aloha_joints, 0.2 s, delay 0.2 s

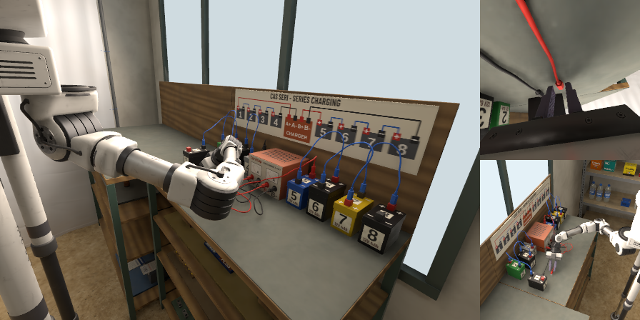R joints 56 74 -93 110 109 -63 125, 672 158 25, -13 69 -71, -98 -19 0, 21. Torso joints 658. Base. Camera 236 -636 410, 59 74 -33, 79 -61 4
[0.979, 1.292, -1.627, 1.915, 1.908, -1.104, 2.181, 0.20, 0.658, 0.000, 0.000, 0.000]

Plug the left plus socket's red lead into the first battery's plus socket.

[0.966, 1.280, -1.642, 1.916, 1.886, -1.085, 2.192, 0.19, 0.658, 0.000, 0.000, 0.000]
